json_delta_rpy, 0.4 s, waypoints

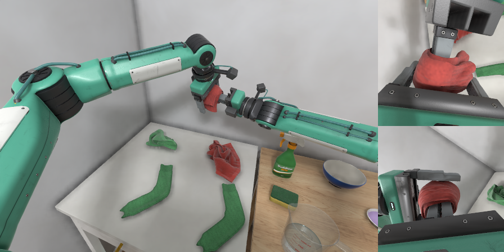R 752 64 1154, 41 91 7, 61 -22 -76, 4. L 756 72 1132, 45 -13 -88, -79 39 -47, 91. Base. Head 12 32. Camera 144 19 1403, 83 18 -53, 21 -98 0

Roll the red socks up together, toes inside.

{"right": {"position": {"x": 0.2, "y": -0.2, "z": -0.2}, "rotation": {"roll": 0.0, "pitch": 0.1, "yaw": 0.0}}, "left": {"position": {"x": 4.2, "y": -2.1, "z": 2.3}, "grip": 0.44}}
